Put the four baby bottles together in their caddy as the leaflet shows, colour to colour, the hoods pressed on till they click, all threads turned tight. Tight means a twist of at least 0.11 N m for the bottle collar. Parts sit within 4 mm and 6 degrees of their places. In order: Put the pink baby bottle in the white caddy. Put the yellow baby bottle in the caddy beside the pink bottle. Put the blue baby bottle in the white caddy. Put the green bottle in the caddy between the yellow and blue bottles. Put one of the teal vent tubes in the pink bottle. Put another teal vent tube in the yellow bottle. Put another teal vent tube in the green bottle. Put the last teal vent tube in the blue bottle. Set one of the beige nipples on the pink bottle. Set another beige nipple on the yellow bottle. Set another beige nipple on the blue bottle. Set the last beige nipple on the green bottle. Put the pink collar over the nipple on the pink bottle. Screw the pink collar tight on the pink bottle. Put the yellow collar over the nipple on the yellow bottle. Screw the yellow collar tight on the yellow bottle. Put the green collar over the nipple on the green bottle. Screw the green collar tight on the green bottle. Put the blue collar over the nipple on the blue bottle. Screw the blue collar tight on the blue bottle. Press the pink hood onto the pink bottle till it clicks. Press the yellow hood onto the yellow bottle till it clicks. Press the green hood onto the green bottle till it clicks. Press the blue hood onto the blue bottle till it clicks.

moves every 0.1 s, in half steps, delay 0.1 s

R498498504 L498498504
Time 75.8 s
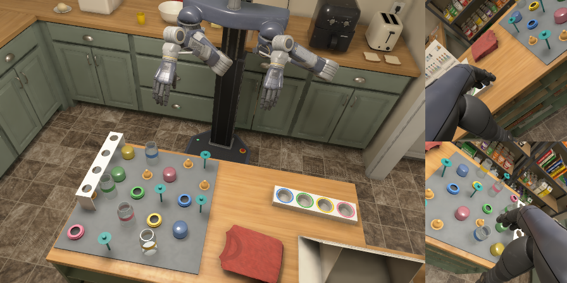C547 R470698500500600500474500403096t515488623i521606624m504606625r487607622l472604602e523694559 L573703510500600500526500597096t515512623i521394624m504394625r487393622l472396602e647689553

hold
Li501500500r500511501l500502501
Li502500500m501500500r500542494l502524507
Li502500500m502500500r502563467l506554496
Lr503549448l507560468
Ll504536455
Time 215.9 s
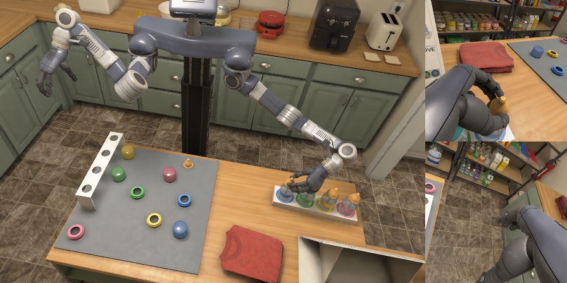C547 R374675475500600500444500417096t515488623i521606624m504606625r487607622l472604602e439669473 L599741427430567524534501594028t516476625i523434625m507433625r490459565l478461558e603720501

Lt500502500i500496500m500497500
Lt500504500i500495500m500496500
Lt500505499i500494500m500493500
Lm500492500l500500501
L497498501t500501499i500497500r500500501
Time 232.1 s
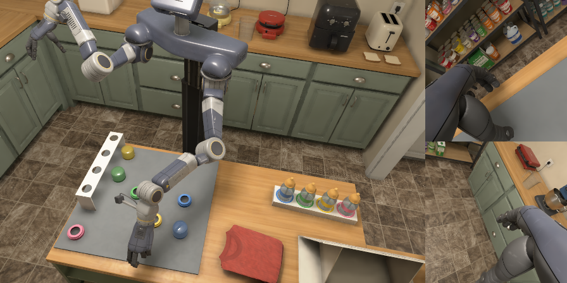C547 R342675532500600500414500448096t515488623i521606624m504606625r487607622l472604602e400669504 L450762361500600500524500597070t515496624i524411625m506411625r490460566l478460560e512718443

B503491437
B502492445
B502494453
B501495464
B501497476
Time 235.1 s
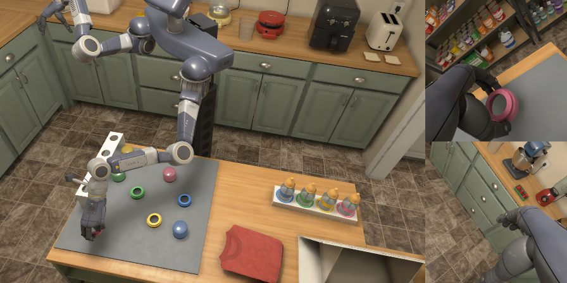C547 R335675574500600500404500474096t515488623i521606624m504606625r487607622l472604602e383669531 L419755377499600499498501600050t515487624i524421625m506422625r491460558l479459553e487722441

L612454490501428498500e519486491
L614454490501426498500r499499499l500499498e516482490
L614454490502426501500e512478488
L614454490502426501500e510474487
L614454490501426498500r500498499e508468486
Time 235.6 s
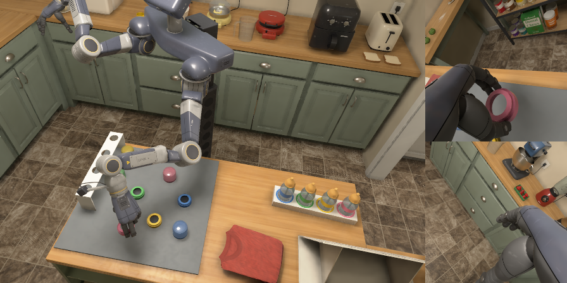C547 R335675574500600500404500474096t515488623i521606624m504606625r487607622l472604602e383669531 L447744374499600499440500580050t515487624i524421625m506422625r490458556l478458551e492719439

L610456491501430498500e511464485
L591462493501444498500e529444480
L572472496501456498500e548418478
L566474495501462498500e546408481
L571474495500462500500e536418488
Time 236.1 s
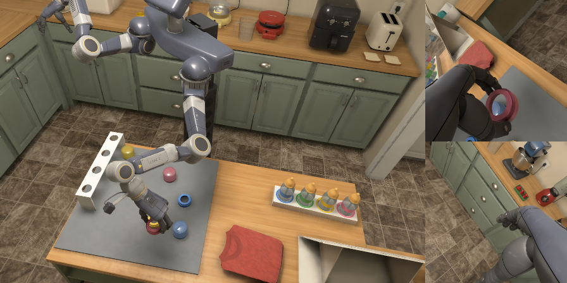C547 R335675574500600500404500474096t515488623i521606624m504606625r487607622l472604602e383669531 L472735371500600499407501538050t515487624i524421625m506422625r490457556l478458550e501706434

L579472494500460500500e534428498
L577476495502464501500e524446500
L555488499502474501500e513472501
L530498501500484500500e504492502
L511498501
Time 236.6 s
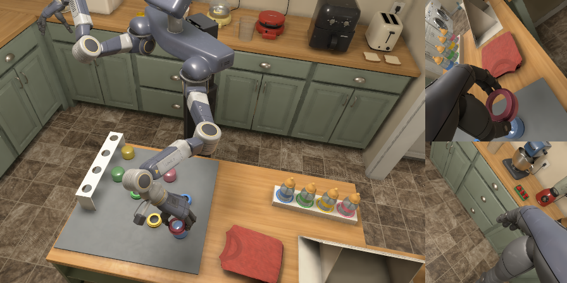C547 R335675574500600500404500474096t515488623i521606624m504606625r487607622l472604602e383669530 L490730370500600500400500506050t515487624i524421625m506422625r490457556l478458550e510689433

hold
hold
L500498504
B500501502
B498505510
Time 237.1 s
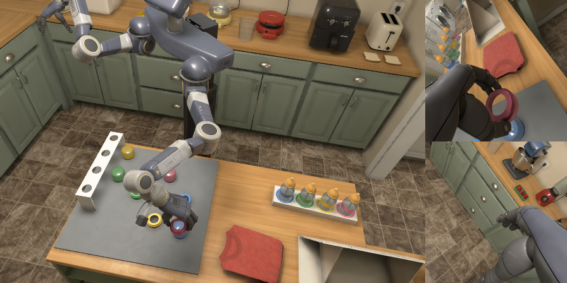C547 R335675574500600500404500474096t515488623i521606624m504606625r487607622l472604602e383669530 L490730370500600500400500506050t515487624i524421625m506422625r490457556l478458550e510689433

B496511522
B494517534
B492522545
B490527555
B488531563
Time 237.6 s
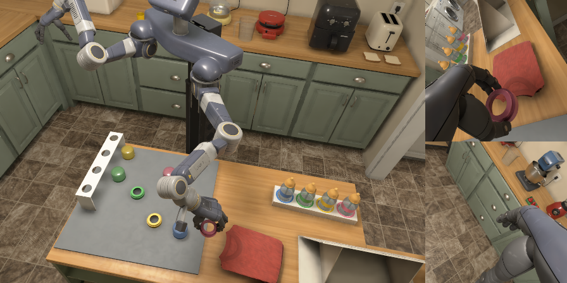C547 R342675553500600499407500462096t515488623i521606624m504606625r487607622l472604602e393669518 L521730368501600500400501494050t515487624i524421625m506422625r490457556l478458550e529689433

B487534568
B486535572
B485536575
B485536576
B485536573
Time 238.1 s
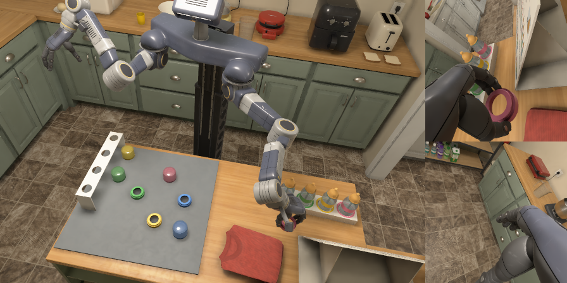C547 R368675507500600500421500438096t515488623i521606624m504606625r487607622l472604602e426669489 L591730379500600500406500467050t515487624i524421625m506422625r490457556l478458550e579689443

B486534569
B488531563
B490527555
B492522545
B494517535
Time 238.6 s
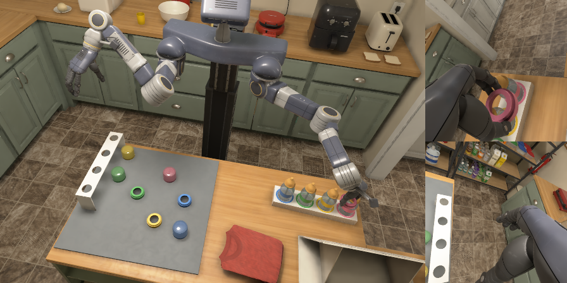C547 R402675475500600500438500421096t515488623i521606624m504606625r487607622l472604602e463669470 L648730404500600500416500445050t515487624i524421625m506422625r490457556l478458550e623689465

B496511524
B498505512
hold
hold
hold
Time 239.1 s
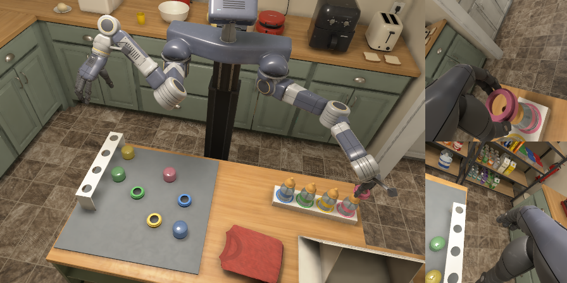C547 R409675468500600500443500418096t515488623i521606624m504606625r487607622l472604602e475669466 L660730412500600500420500440050t515487624i524421625m506422625r490457556l478458550e635689473

hold
hold
hold
hold
hold
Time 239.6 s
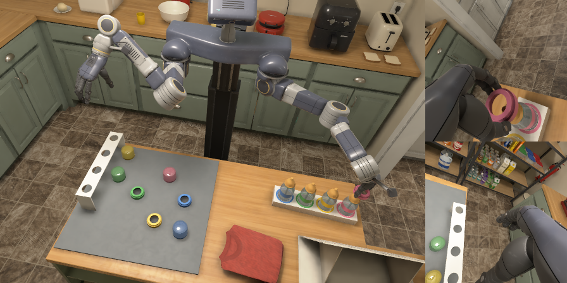C547 R410675468500600500443500418096t515488623i521606624m504606625r487607622l472604602e475669466 L661730412500600500420500440050t515487624i524421625m506422625r490457556l478458550e635689473

L494516508496500505500
L496536514491500511500
L502544514489500515500
L504542511488500517500
L503532508488500517500
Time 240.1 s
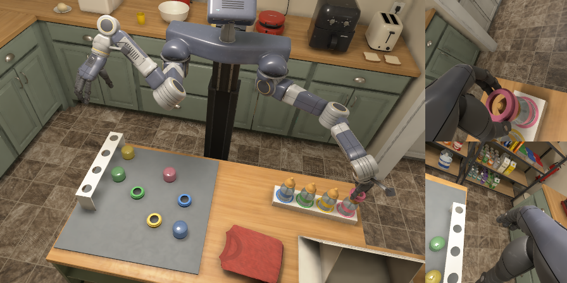C547 R410675468500600500443500418096t515488623i521606624m504606625r487607622l472604602e475669466 L660738414492599494420490441050t515487624i524421625m506422625r490457556l478458550e638694478

L502518505489500515500
L496508500
L492502499
L490502498507500490500
L492502499513500482500
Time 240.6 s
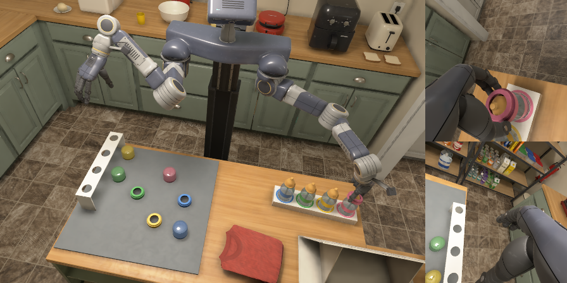C547 R410675468500600500443500418096t515488623i521606624m504606625r487607622l472604602e475669466 L660742413484598488421480441050t515487624i524421625m506422625r490457556l478458550e639699481

L495500498515500481500
L496500500513500482500
L497500503508500486500
L498502504505500494500
hold
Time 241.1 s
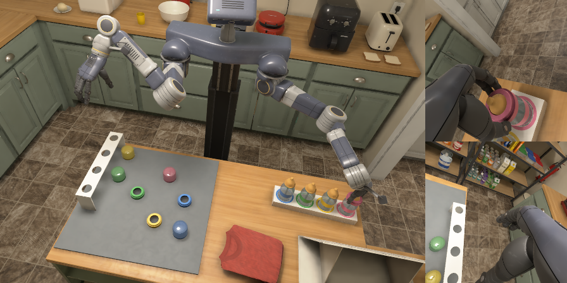C547 R410675468500600500443500418096t515488623i521606624m504606625r487607622l472604602e475669466 L659743413500600500420499440050t515487624i524421625m506422625r490457556l478458550e636698475

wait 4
L497496503
hold
L497498503
hold
hold
hold
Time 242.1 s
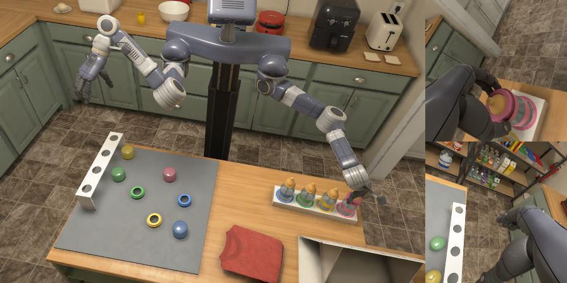C547 R410675468500600500443500418096t515488623i521606624m504606625r487607622l472604602e475669466 L659744413500600500420500440050t515487624i524421625m506422625r490457556l478458550e635698475

L499506502
L499514502500504500500t502469493m500515496e500502504
L497512503500528500500e516504523
L499512502500554500500t502470494i498517497m500514497e531508547
L499512502499578502500t502471494e542506563
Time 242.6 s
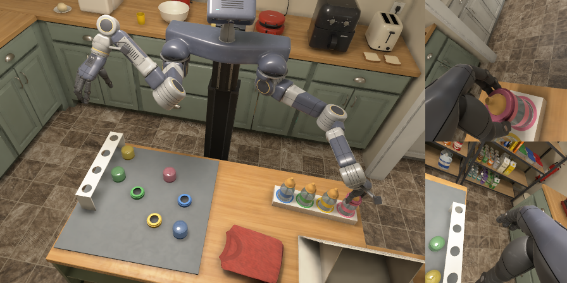C547 R409675469500600500443500418096t515488623i521606624m504606625r487607622l472604602e475669466 L659744413501600500412501453050t514487624i524421625m506422625r490457556l478458550e637698477

L499512502501594503500e545506580
L497512501501600503500e542504587
R502498501 L497512501502600501500i498516497e534510590
L497512503502600501500e527512591
L497512503501600503500e518516585
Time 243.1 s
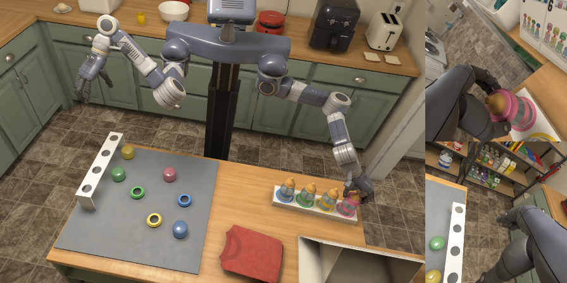C547 R410675469500600500443500418096t515488623i521606624m504606625r487607622l472604602e475669466 L659744413501600500407501538050t514487624i523421625m506422625r490457556l478458550e648698499

L497512503501600503500e512516576
L495514502499596502500e507508558
L496512505499590502500e503506537
L496512505501584503500
L497512503501582503500
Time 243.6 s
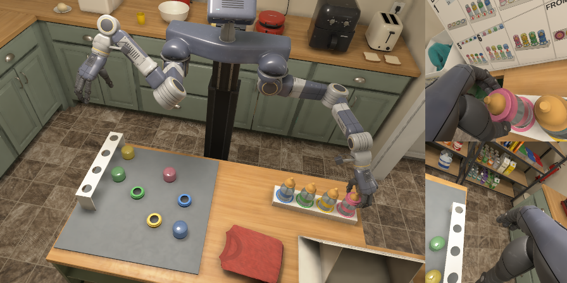C547 R410675469500600500443500418096t515488623i521606624m504606625r487607622l472604602e475669466 L659744413501600500471501596050t514487624i523421625m506422625r490457556l478458550e651699516

L497512503502582501500
L498512505502584501500
L498512505502592501500
L498512505502596501500e484488418
L496512505502586501500e481476412
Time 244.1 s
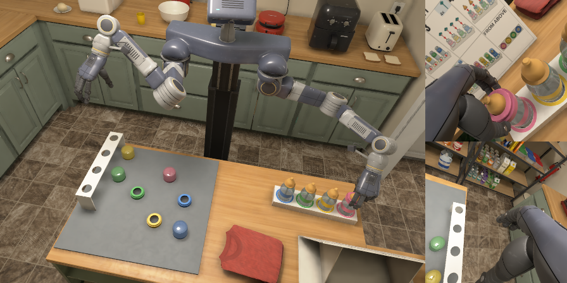C547 R410675468500600500443500418096t515488623i521606624m504606625r487607622l472604602e475669466 L659745413501600499549500587050t514487624i523421625m506422625r490457556l478458550e649704508

L498510505502568501500t502479497i499512499m500511498
L498502505502540501500t501493500i500504500m500504500
L498494505t500501500i500499500m500499500
L498494505502500501500t500501500i500498500m500498500
Lt500502500i500496500m500496500
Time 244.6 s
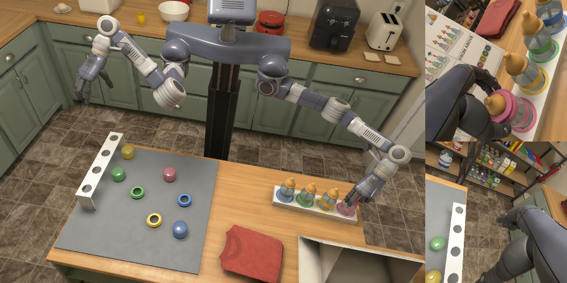C547 R410675468500600500443500418096t515488623i521606624m504606625r487607622l472604602e475669466 L659744413500600500580500560054t514489624i523420625m506421625r490457556l478458550e645699492

Lt500503500i500496500m500496500
Lt501505500i500494500m500494500r500502504l500502503
Lt501503500i500497500r500501503l500501503
Lt501501500r500502506l501502505
L499498502501494498500t501499500m501500500r500501504l500501503
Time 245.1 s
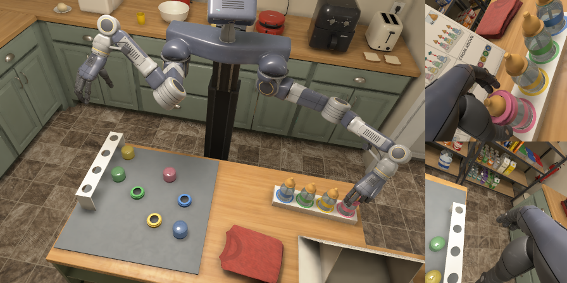C547 R410675468500600500443500418096t515488623i521606624m504606625r487607622l472604602e475669466 L659744413500600500580500561065t514494624i523414625m506414625r490458559l478459553e645699492

L499498502501472498500r500500504l501502503
L498500504498446499500r500500502l501501503
L499500506498424499500r500500502e521524584
L498498504500410500500r500500502l500500502
L497496503497410501500r500500502e513496568
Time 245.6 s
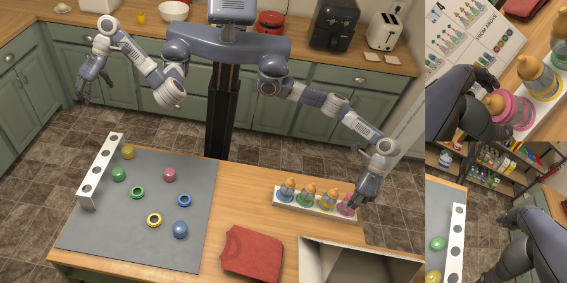C547 R410675468500600500443500418096t515488623i521606624m504606625r487607622l472604602e475669466 L660744413501600501544499590064t515493624i523414625m507414625r490459564l479461558e649703505

L496498500497414501500r500501501
L497498501500418500500
L497498501500418500500e503484508
L497498503498416499500
L497498501498414499500
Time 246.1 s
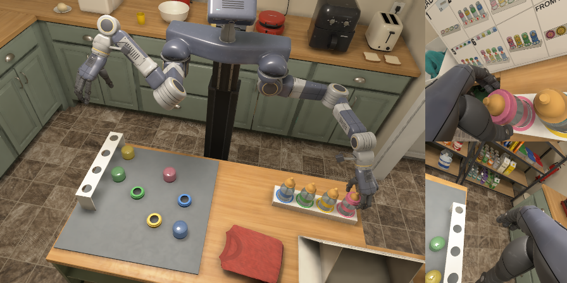C547 R410675468500600500443500418096t515488623i521606624m504606625r487607622l472604602e475669466 L659744413500600500458500591064t515493624i523414625m507414625r490460566l479461559e651699516

L499496502500410500500e496480450
L499498502500406500500
L499498502500402500500e484482418
L499498502500400500500
L499496502500400500500
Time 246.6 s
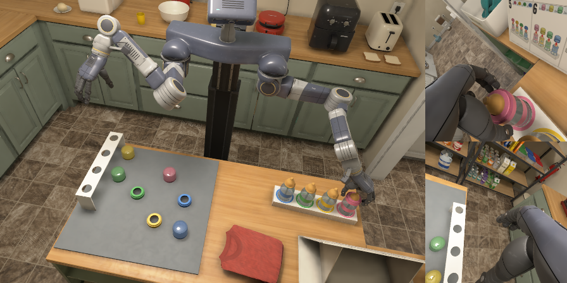C547 R410675468500600500443500418096t515488623i521606624m504606625r487607622l472604602e475669466 L659744413500600499406500533064t515493624i523414625m507414625r490460566l479461559e649695503

L498498504502400501500e458500404
L497498503502402501500t500496500i500504500m499504500
L497498503502416501500t500495500i500505500m499505500
L496500505502434501500t500495500i500505500m500505500
L496498505502462501500t500495500i500505500m500505500
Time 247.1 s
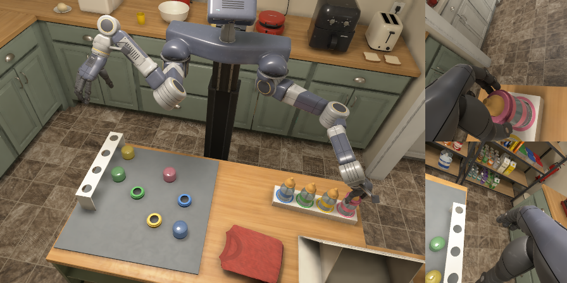C547 R410675468500600500443500418096t515488623i521606624m504606625r487607622l472604602e475669466 L659744413500600499414500450057t515489624i523418625m506418625r490460566l479461559e639696480

L496498505t500501500i500505500m501500500
L496498505500498500500t500496500i500502500m500502500
Lt501484498i500505499m500507498r500499498l500499498
Lt502473496i499510499m499512498r500500497l501500497
L499500502t502472495i499513499m499513497r500500497l501500497
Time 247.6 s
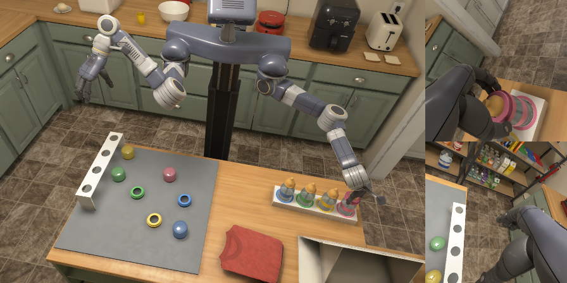C547 R410675468500600500443500418096t515488623i521606624m504606625r487607622l472604602e475669466 L659744413500600500420500440052t515487624i524421625m507419625r490459564l479461558e636696475

L499500502t501472494i499515498m500515496r500500497l501499498
L499510502m500516496r500500497l500500498
L498516504500506500500r500500497l500500498
L497516503500530500500r500500497l500500498e517500521
L497516503502556501500
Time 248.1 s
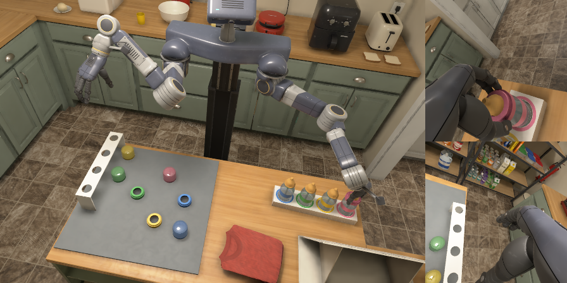C547 R410675469500600500443500418096t515488623i521606624m504606625r487607622l472604602e475669466 L659745413501600499417500444051t516486624i524421625m506420625r490460560l479461554e636696476

L498516504502580501500r500499498l500499498
L498516504501594503500e545506580
L498514504501600503500e542504592
L498516504502602501500m500515497r499499499l500499499e535506593
L498516504502600501500e527508591
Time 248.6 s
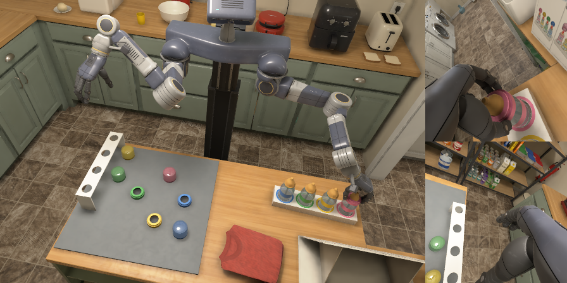C547 R409675469500600500443500418096t515488623i521606624m504606625r487607622l472604602e475669466 L659745413500600499402500522051t516486624i524422625m506420625r490459557l479459552e647695494

L498516505502598501500e518514585
L498516504500594500500r500499499e511520573
L500516504500590500500e506508553
L501516503500586500500e503506537
L501516503500582500500
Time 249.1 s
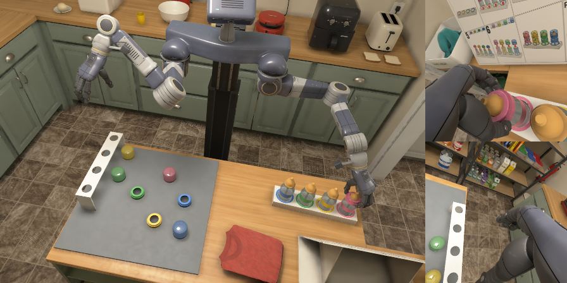C547 R409675469500600500443500418096t515488623i521606624m504606625r487607622l472604602e475669466 L659745413501600500463500593051t515486624i524422625m507420625r490458556l478459551e651696516

L503514503499580502500
L503514503501582503500
L501516503500584500500
L501516503500590500500
L502514501500596500500e484498414
